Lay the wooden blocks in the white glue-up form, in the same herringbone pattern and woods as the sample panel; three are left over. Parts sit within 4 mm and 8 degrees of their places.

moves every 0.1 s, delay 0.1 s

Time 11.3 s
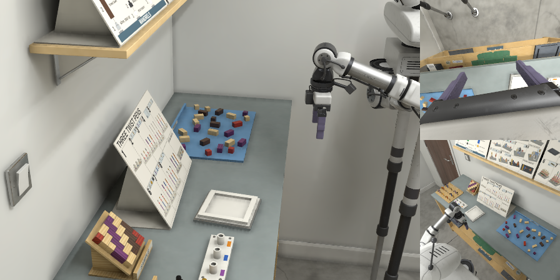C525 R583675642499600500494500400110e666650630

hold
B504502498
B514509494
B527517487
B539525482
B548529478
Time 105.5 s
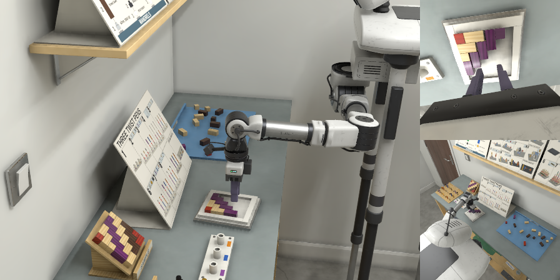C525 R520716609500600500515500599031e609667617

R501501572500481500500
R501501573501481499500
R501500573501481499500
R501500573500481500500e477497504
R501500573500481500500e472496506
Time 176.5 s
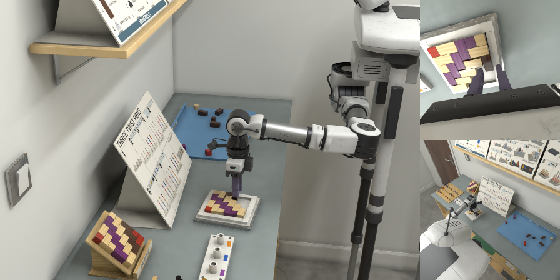C525 R521719621500600500527500596028e611673616

R497494535
R495498553500501500503
R494500566
R494500570500501500500
R494500571500501500500
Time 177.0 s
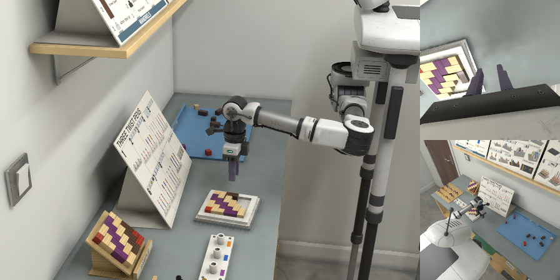C525 R519716644500600500528500596031e606671617

R494500570e466499508
R494500571501501500500e461501511
R494500571501502500500
R494500571
R494501570500501500500
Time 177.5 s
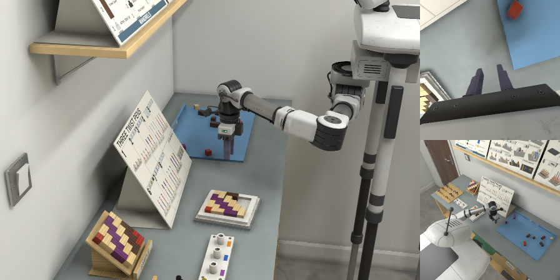C525 R516716680500600500530500595031e587669622

R494500570500501500500
R494500571
R494499571500501500500
R494500571500502500500e451497543
R493501570e454499547
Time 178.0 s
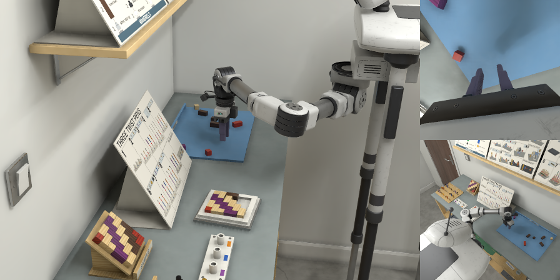C525 R514716713500600499531501595031e562666637

R493501570e457501551
R494501568501501501500e463498551
R495502564e468497553
R495502553e476500545
R496501540500501500500e483501536
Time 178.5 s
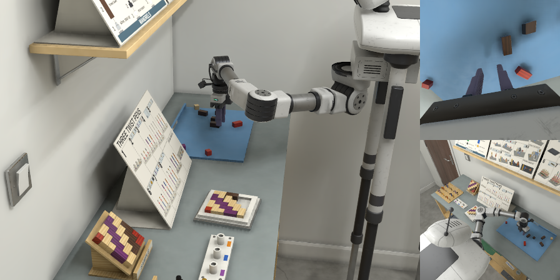C525 R510717751500600500533500594031e541665663

R497501524e491499521
R499500512e496499510
R499500504
R500500501
hold
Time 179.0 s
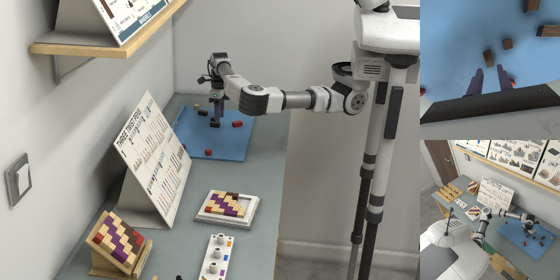C525 R509717760500600500534500594031e536665674

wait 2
R500504500
R500509501
R500513501
R500514500
R500511500
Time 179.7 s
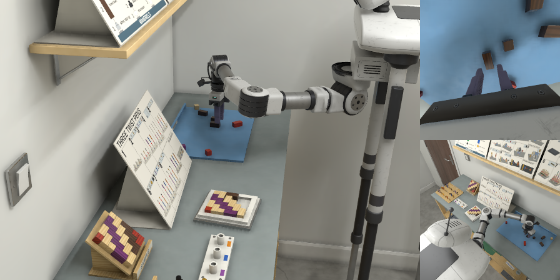C525 R509720761500600500534500594031e535666674

R500507500
R500503500
hold
hold
R500500500500500500469
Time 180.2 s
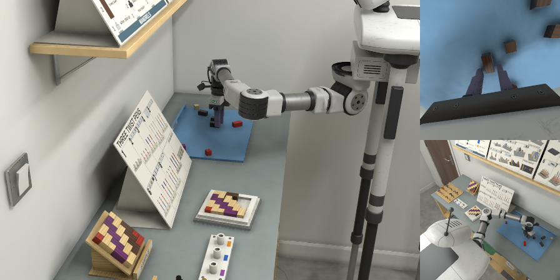C525 R510724760500600500534500594031e535668674

hold
hold
hold
hold
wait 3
R500487500
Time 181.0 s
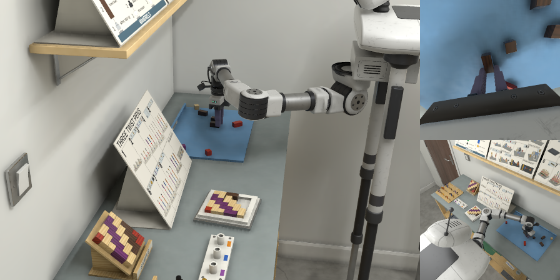C525 R510724760500600500534500594018e535668674

R500476499
R501474494
R502481485
R504489467500499500500
R505496450
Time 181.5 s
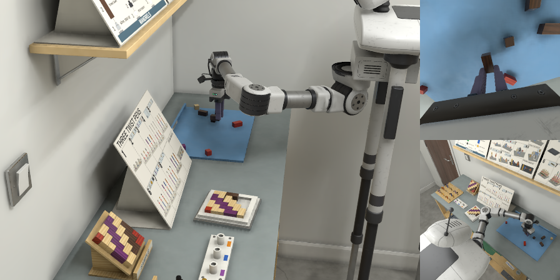C525 R510716759500600500534500594018e537663672

R507499438
R508500434500499499500e535508446
R508501433
R508501433500499499500
R508500432
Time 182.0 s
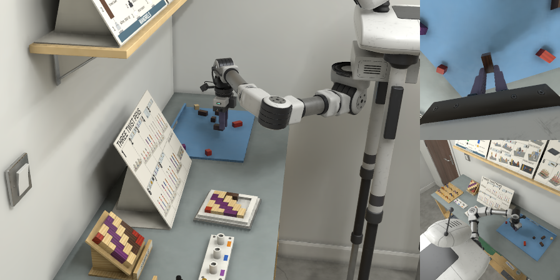C525 R513714728500600500532500595018e552665647

R509500433500499500500
R508500433
R508500433499499499500
R508500433499499499500e547508475
R508500433500498500500e548503479
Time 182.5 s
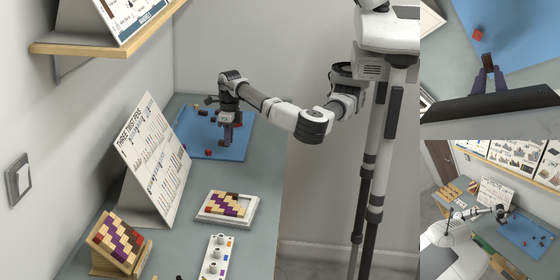C525 R517714693500600500531500595018e577667627

R507500432e551488482
R508500432
R508499433499499500500
R508500433
R507501433500499500500
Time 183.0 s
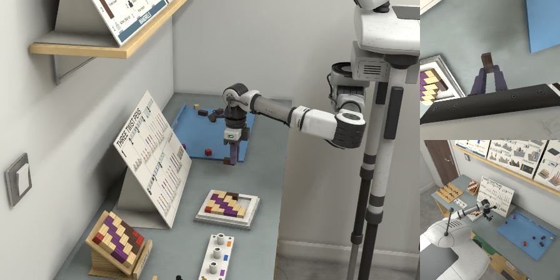C525 R521714659500600500529500596018e601666618

R508502433500499500500
R508503435
R507504439499499500500
R505504449
R504503462499499500500
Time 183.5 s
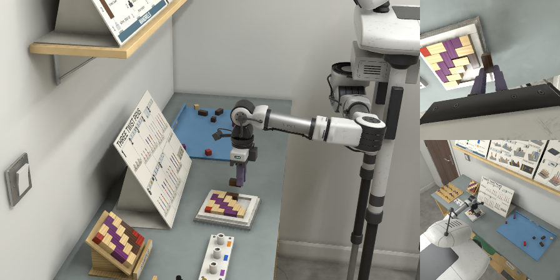C525 R525715625500600501528499596018e614667616

R503501477
R501501489
R500500496
hold
hold
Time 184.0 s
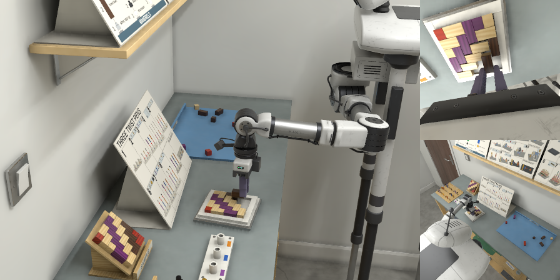C525 R526716614500600500527500596018e616668616

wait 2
R500501500
R500503500
R500506500
R500508500
R500509501
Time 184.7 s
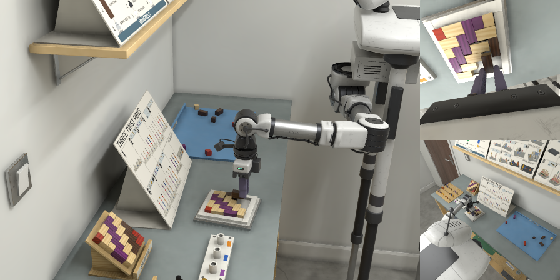C525 R526717614500600500527500596018e616668616

R499509502
R498508502
R497507502
R497506501
R498505501
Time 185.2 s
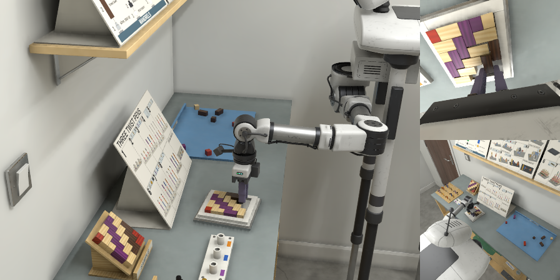C525 R526721614500600500527500596018e616670616

hold
hold
hold
R499501500500500500510
hold
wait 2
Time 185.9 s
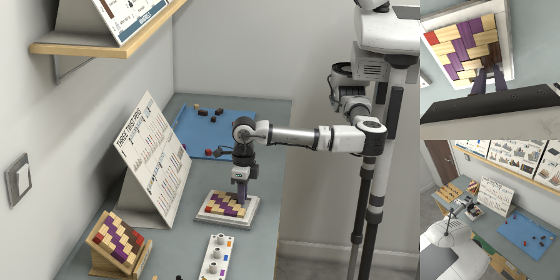C525 R525722614500600499526500596019e615671616

hold
hold
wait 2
R501492500
R500485501500500500503
R499484506
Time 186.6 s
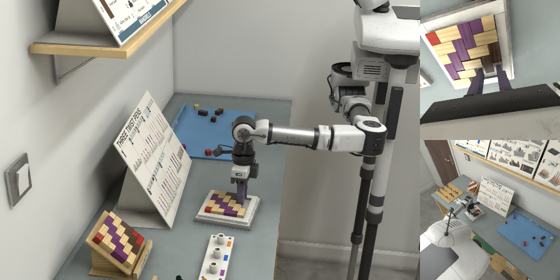C525 R525722614500600500527500596028e615670616

R498489515
R495494533500501500500e494501500
R491497551500502500500
R489500563
R490501567501502499500
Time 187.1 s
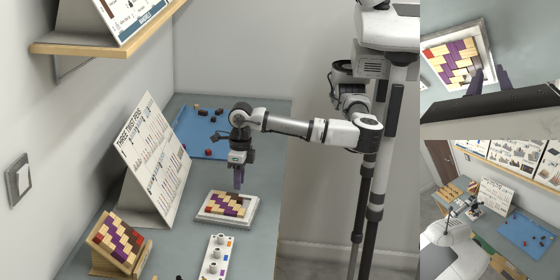C525 R522716630500600499528501596031e612668616

R489500567501502500500
R489500567500502500500
R489500568500502500500
R489500568500503500500
R489500568501503500500
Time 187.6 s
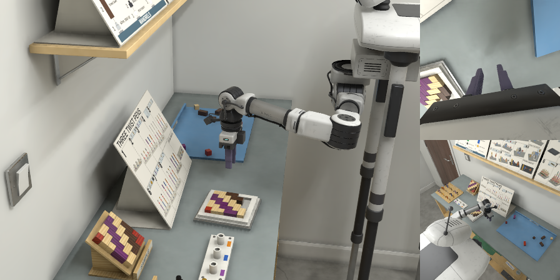C525 R517716665500600499531501595031e597667619

R489500567
R489500567500502500500
R489500567500502500500
R489500568500503500500
R489500567
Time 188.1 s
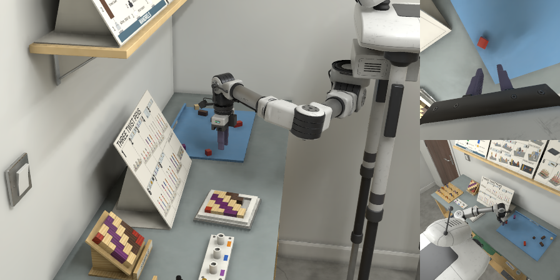C525 R512716696500600499535500594031e573664629

R489500567500502501500e454500540
R489500567501502501500
R488500568501503500500
R488499567
R489500567500502501500
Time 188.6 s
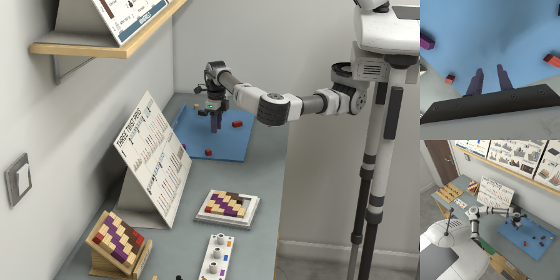C525 R506716734501600500539500592031e549663651

R489500567500502501500
R488500568500503501500
R488501567
R489501565501502501500
R490502561501502501500
